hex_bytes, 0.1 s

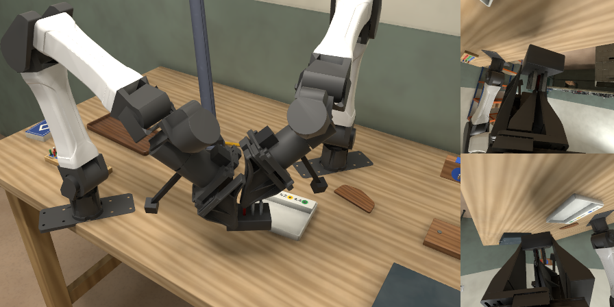R 3 525 593, 74 67 4, -6 0 100, 49. L 31 490 588, -78 60 -18, 22 -1 -98, 3. Camera 630, 0 55 83, 100 0 0

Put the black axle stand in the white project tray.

8077FA8038088098027948048058087FB7FA807FFF
